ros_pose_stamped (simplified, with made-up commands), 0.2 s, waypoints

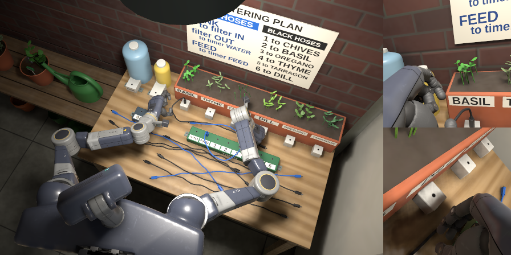R 533 -430 902, 1 21 -98, -3 -98 -21, 10, tips 15 34 124, 24 59 126, 6 59 125, -10 40 66, -21 39 60. L 598 -64 1015, 47 -48 -74, -88 -21 -42, 18, tips 17 -24 106, 17 -70 107, 6 -44 74, -10 -40 66, -22 -39 60. Base. Camera -129 -269 2372, 42 7 -91, 13 -99 -2
right_pose: {position: {x: 0.5332, y: -0.4299, z: 0.9019}, orientation: {x: -0.995, y: 0.014, z: -0.002, w: 0.103}}
right_gripper: {position: 0.0098}
right_thumb: {thumb_x: 0.0153, thumb_y: 0.0345, thumb_z: 0.1243}
right_index: {index_x: 0.0242, index_y: 0.0594, index_z: 0.1257}
right_middle: {middle_x: 0.0061, middle_y: 0.0592, middle_z: 0.1250}
right_ring: {ring_x: -0.0096, ring_y: 0.0405, ring_z: 0.0664}
right_little: {little_x: -0.0212, little_y: 0.0392, little_z: 0.0596}
left_pose: {position: {x: 0.5985, y: -0.0637, z: 1.0153}, orientation: {x: 0.691, y: -0.627, z: 0.358, w: 0.020}}
left_gripper: {position: 0.0179}
left_thumb: {thumb_x: 0.0174, thumb_y: -0.0241, thumb_z: 0.1063}
left_index: {index_x: 0.0171, index_y: -0.0704, index_z: 0.1073}
left_middle: {middle_x: 0.0063, middle_y: -0.0437, middle_z: 0.0740}
left_ring: {ring_x: -0.0098, ring_y: -0.0402, ring_z: 0.0663}
left_little: {little_x: -0.0215, little_y: -0.0391, little_z: 0.0596}
base: {forward: 0.0000, left: 0.0000, turn_left: 0.000}

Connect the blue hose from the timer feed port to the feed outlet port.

right_pose: {position: {x: 0.5319, y: -0.4335, z: 0.8979}, orientation: {x: -0.995, y: 0.014, z: -0.002, w: 0.104}}
right_gripper: {position: 0.0102}
right_thumb: {thumb_x: 0.0154, thumb_y: 0.0343, thumb_z: 0.1243}
right_index: {index_x: 0.0242, index_y: 0.0593, index_z: 0.1257}
right_middle: {middle_x: 0.0061, middle_y: 0.0591, middle_z: 0.1250}
right_ring: {ring_x: -0.0096, ring_y: 0.0405, ring_z: 0.0666}
right_little: {little_x: -0.0209, little_y: 0.0393, little_z: 0.0597}
left_pose: {position: {x: 0.5987, y: -0.0631, z: 1.0152}, orientation: {x: 0.690, y: -0.628, z: 0.359, w: 0.024}}
left_gripper: {position: 0.0183}
left_index: {index_x: 0.0171, index_y: -0.0705, index_z: 0.1073}
left_middle: {middle_x: 0.0063, middle_y: -0.0439, middle_z: 0.0734}
left_ring: {ring_x: -0.0099, ring_y: -0.0400, ring_z: 0.0650}
left_little: {little_x: -0.0211, little_y: -0.0391, little_z: 0.0595}
base: {forward: -0.0001, left: 0.0000, turn_left: 0.000}
